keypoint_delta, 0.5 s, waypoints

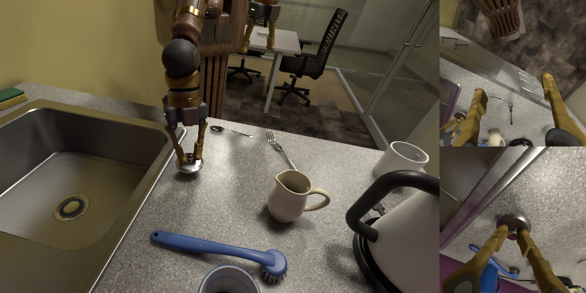R -42 346 376, 10 96 -27, 93 0 37, 19. L 138 190 735, 0 100 0, 85 0 53, 100. Camera 1309, 5 64 77, 100 -8 0

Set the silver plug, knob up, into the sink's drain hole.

R389482498502501506469501485 L499500500501501500501501500
